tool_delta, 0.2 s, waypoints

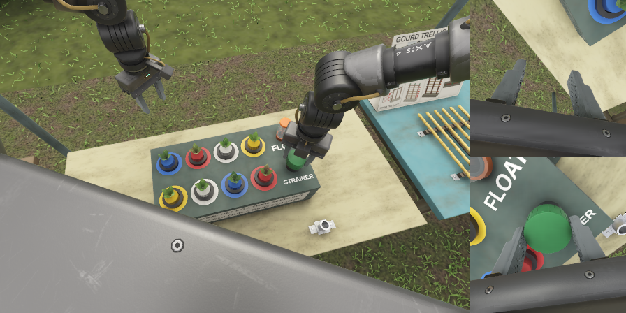R 180 571 313, -1 100 0, 91 1 -41, 53. L -233 489 451, 0 100 0, -57 0 -82, 53. Base. Camera 726, 0 87 49, 100 0 0

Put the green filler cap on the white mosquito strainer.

R500502504499500500497 L500499500500500500500 B500500500
